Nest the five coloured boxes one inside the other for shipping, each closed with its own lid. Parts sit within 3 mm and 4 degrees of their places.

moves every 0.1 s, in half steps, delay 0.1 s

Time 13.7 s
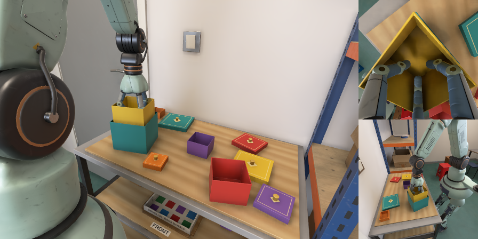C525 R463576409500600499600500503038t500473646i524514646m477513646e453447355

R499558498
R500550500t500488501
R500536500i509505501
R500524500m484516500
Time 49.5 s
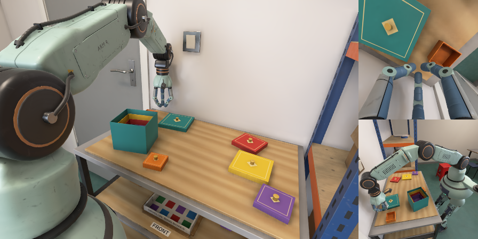C525 R481586475500600500408500540013t500486646i512508647m487507646e463494395

hold
R482500487
R463500471
R459500467
R463500471
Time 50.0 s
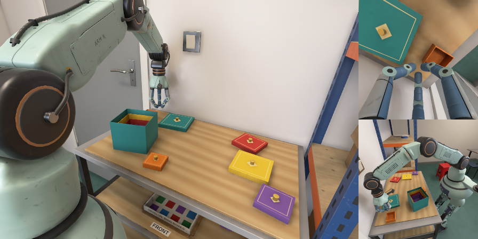C525 R475586470500600500408500540013t500486646i512508647m487507646e460487392

R474500479500498500500
R484500486
R490502494
hold
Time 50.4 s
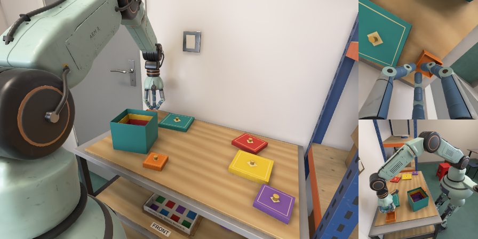C525 R471586467500600500408500539013t500486646i512508647m487507646e458483390

R500500500
hold
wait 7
R500512500
R500526500501502502500
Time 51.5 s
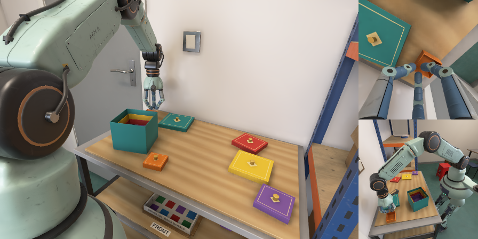C525 R471586467500600500408500539013t500486646i512508647m487507646e458483390

R500530500
R499526498
R499518498
R500514500
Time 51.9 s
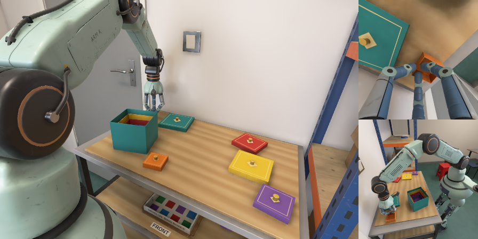C525 R471592467499600500408499540013t500486646i512508647m487507646e459486392

hold
hold
R500500500
hold
Rt500504500i496497500m504498500
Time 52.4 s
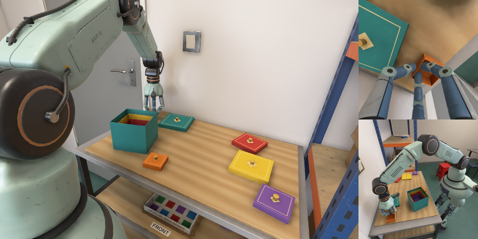C525 R471594467500600500408499540013t500486646i512508647m487507646e459487392

hold
Rt500504500i496497500m504498500
R500502500t500504500i495497500m504497500
Rt500499500i499499500m504497500
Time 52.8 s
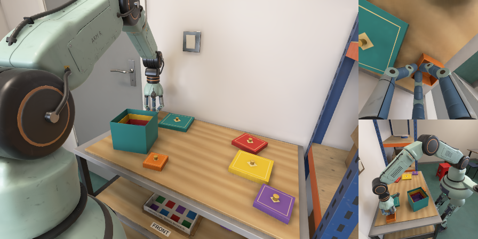C525 R471594467500600500408499540004t500490647i508505647m491506647e459487392

Rt500499500m505497500
Rt500503499i496497498m502498499
Rt500508497i491495495m506496495
Rt500511495i487492492m510493492
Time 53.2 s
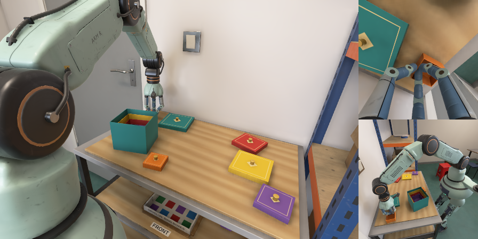C525 R471594467500600500408499540001t500490647i507504647m493504647e459487392

Rt500511494i487492491m512492491
Ri488492492m512493492
Rt500510495
R500502500m511493493
hold
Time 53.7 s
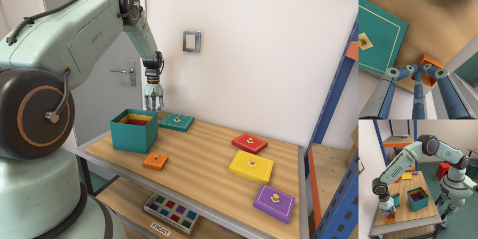C525 R471594467500600500408499540000t500491646i506504646m494504646e459487392

R500502500
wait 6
R500496500
R500490500
R500480500
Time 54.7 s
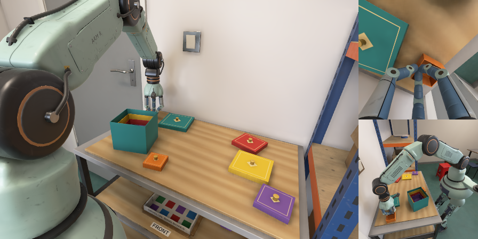C525 R471594467500600500408499540000t500491646i506504646m494504646e459487392

R500470500
R500462500
R500460500
R500464500
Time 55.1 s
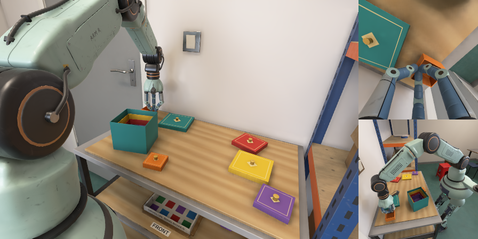C525 R471588467500600501408499540000t500491646i506504646m494504646e459484391

R500468500i489491493
R500482500
hold
hold
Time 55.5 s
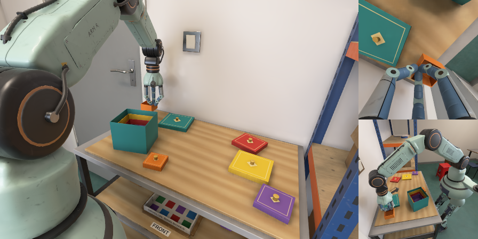C525 R471581467500600500408499540000t500491646i506504646m494504646e458481389

hold
R499476494499500498500
R498452483498498496500
R494444465498496492500
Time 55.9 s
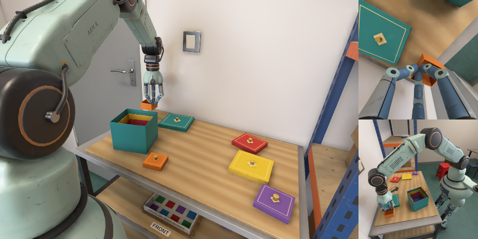C525 R471578466500600500408500539000t500491646i506504646m494504646e458479388

R490444449496494487500
R489436434494492483500
R489434425493490481500
R487442417492490479500
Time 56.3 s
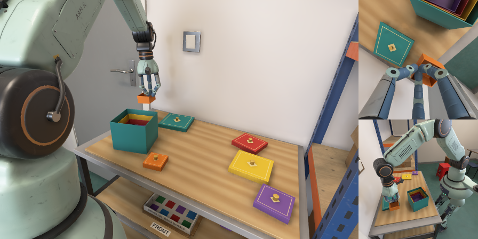C525 R469565454511599498407511534000t500491646i506504646m494504646e454466379

R487454408492490479500
R486472400492490479500
R484486396494492479500
R485496398495492480500
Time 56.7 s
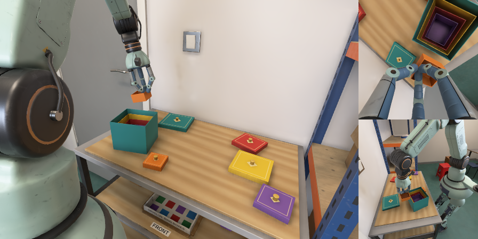C525 R466556430529596495408529526000t500491646i506504646m494504646e448449360

R487500408496492482500
R490500427495494485500
R492500448495496489500
R494500465496496493500
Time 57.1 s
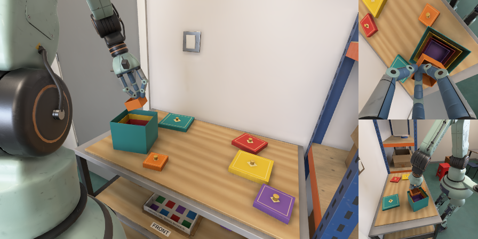C525 R464556414539592494411540521000t500491646i506504646m494504646e445443350

R497500477
R499500489
hold
hold
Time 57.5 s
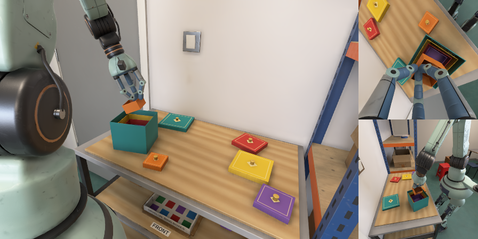C525 R464556411541591494411541519000t500491646i506504646m494504646e445442348

hold
hold
R497520499499500498500
R497540499
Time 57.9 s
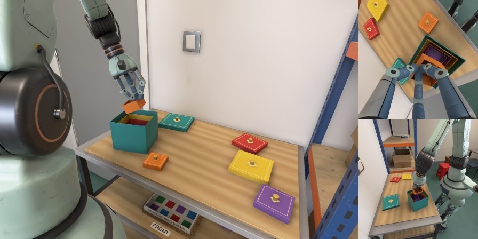C525 R464556411541591494411541519000t500491646i506504646m494504646e445442348

R497552499i490490493
R497556499
R499558498
R500556500
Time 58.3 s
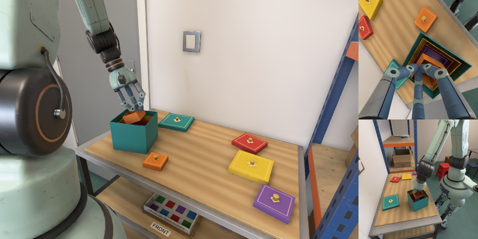C525 R463568411541591493411542519000t500491647i506504647m494504646e444446355

R500552500
R502544499
R502536499
R502530499
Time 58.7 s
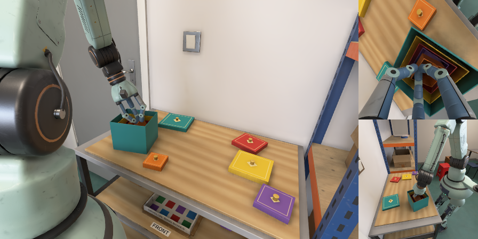C525 R464579411541591493411542519000t500491647i506504647m494504646e444451363

R502528499
R503524501
R503520501
R502514499
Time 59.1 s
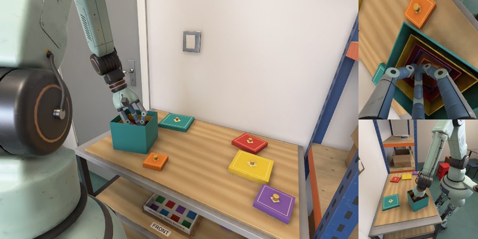C525 R464585411541591493411542519000t500491647i506503647m494504646e444454367

R502512499
R502508499
hold
R500500500
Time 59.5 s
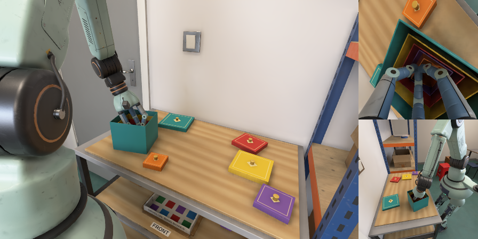C525 R465587411541591493411542519000t500491647i506503647m494504646e444455369

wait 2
Rt500506498i495495497m506496497
Rt500499500i499500500m501500500
Rt500498500i502501500m498501500
Rt500496499i504502499m496502499
Rt500496499i504502499m496502499
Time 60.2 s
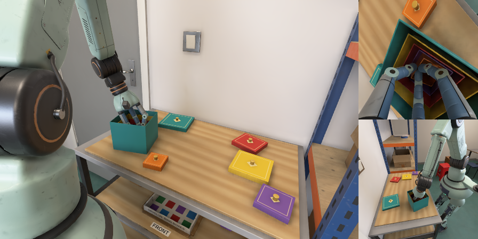C525 R465587411541591493411542519004t500488647i507505647m493505647e444455369

hold
Rt500499500i503502500
Rm498501500
R498500501t500501500m498501500
R496498502m499500501
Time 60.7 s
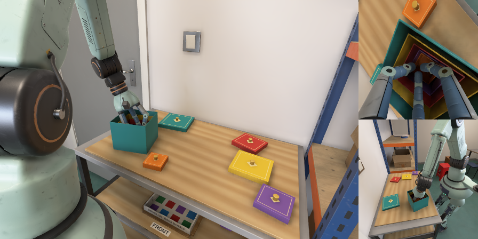C525 R464587411541591493411542519012t500485646i512507646m489507646e444455369

R496496500m499500501
R496494500
hold
R498498501
